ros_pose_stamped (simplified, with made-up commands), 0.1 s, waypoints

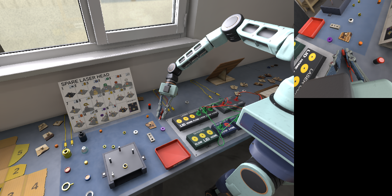R 445 273 20, -43 55 -71, 79 61 0, 19. Base. Camera -118 592 587, 76 -32 -57, -41 -91 -4
pose: {position: {x: 0.4452, y: 0.2732, z: 0.0203}, orientation: {x: -0.408, y: -0.831, z: -0.167, w: 0.340}}
gripper: {position: 0.0189}
base: {forward: 0.0000, left: 0.0000, turn_left: 0.000}

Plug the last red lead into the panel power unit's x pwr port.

pose: {position: {x: 0.4454, y: 0.2722, z: 0.0193}, orientation: {x: -0.411, y: -0.830, z: -0.167, w: 0.338}}
gripper: {position: 0.0099}
base: {forward: -0.0002, left: 0.0002, turn_left: 0.000}
